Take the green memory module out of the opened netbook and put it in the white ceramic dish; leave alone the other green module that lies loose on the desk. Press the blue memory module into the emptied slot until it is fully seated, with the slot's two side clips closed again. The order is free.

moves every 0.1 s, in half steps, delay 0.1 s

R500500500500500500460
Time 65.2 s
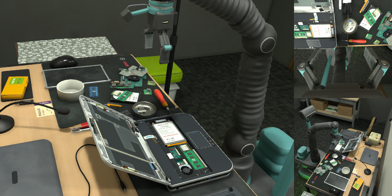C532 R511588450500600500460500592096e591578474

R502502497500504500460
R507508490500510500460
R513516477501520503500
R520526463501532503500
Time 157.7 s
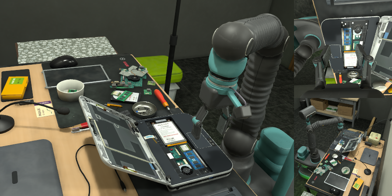C532 R546612397499600501407500463060e600578473

hold
R500500500
hold
hold
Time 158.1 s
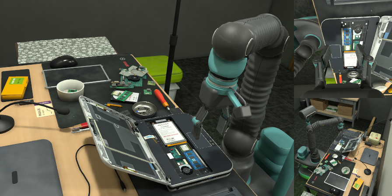C532 R546612397499600501407500463060e600578473

hold
hold
hold
hold
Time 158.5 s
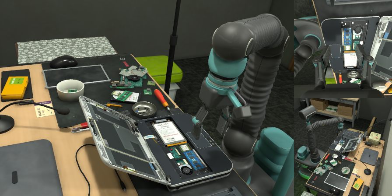C532 R546612397499600501407500463060e600578473

done
